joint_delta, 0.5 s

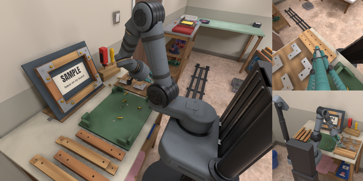R joints -5 20 17 143 -78 66 105, 331 -236 77, -37 -64 -67, -91 10 40, 16. Torso joints 700. Base. Camera 124 487 582, 32 -72 -62, -89 -46 7

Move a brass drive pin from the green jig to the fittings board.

R508500571520434477634498 B500500500
